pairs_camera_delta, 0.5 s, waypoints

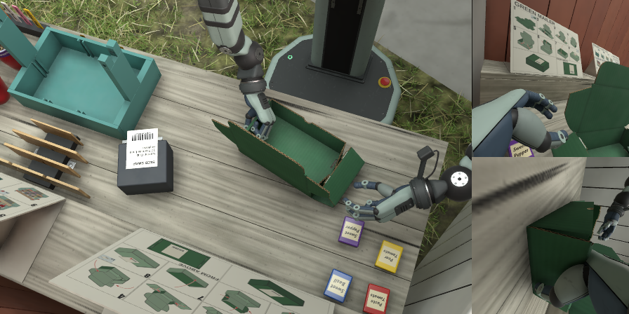R 41 -51 1191, -40 77 49, 77 57 -27, 8, tips 14 24 103, 18 44 104, 3 46 105, -10 41 53. L 245 78 996, -74 -24 63, 53 -78 33, 31, tips 12 -18 104, 20 -62 105, 5 -61 105, -8 -34 55. Base. Camera 1111, -10 -36 -93

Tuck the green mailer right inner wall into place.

R: position x=+1 y=+2 z=+6 rotation rx=-1.5 ry=-1.1 rz=+0.6 grip=-2 thumb thumb_x=+0 thumb_y=+3 thumb_z=-1 index index_x=-1 index_y=+2 index_z=+1 middle middle_x=+0 middle_y=+0 middle_z=+0 ring ring_x=+0 ring_y=-1 ring_z=-2 | L: position x=-4 y=-46 z=-3 rotation rx=-11.1 ry=+6.0 rz=+9.1 grip=-1 thumb thumb_x=+0 thumb_y=+0 thumb_z=+0 index index_x=+0 index_y=+2 index_z=+0 middle middle_x=+0 middle_y=+0 middle_z=+0 ring ring_x=+0 ring_y=+0 ring_z=+0 | base forward=+0 left=+0 turn_left=+0.0
